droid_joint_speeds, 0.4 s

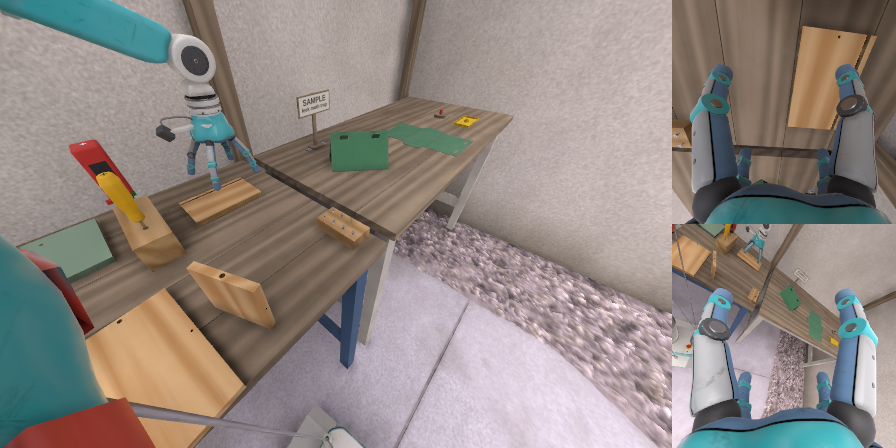R joints 37 66 17 104 -58 92 -111, 398 -327 1434, 27 85 -46, 94 -34 -6, 126, tips 0 -73 123, 72 0 123, 0 72 123, -72 0 123. L joints 36 80 -61 86 86 -66 -32, 387 545 979, -4 2 -100, -69 72 4, 126, tips 0 73 123, 73 0 123, 0 -72 123, -73 0 123. Torso joints 642. Base. Head 35 42. Camera 144 48 1243, 61 43 -67, 57 -82 0

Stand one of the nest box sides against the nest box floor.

[0.00, 0.00, 0.00, 0.00, 0.00, 0.00, 0.00, 0.00, 0.000, 0.000, 0.000, 0.000, 0.000, 0.000, 0.000, 0.000, 0.000, 0.000, 0.000, 0.000, -0.27, 0.05, 0.03, -0.19, 0.11, 0.28, 0.38, 0.00, 0.000, 0.000, 0.000, 0.000, 0.000, 0.000, 0.000, 0.000, 0.000, 0.000, 0.000, 0.000, 0.000, 0.000, 0.000, 0.000, 0.00, 0.00]
